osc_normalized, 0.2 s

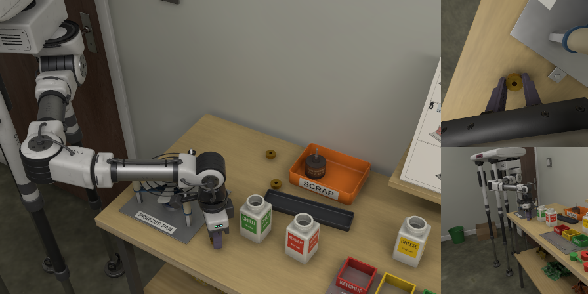R 696 -316 14, 0 0 -100, -37 93 0, 27. Base. Camera 883 -1124 998, -15 75 -64, 99 16 -5

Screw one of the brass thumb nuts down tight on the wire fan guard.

[0.000, 0.000, 0.131, 0.000, 0.000, 0.306, 1.00, 0.000, 0.000, 0.000]
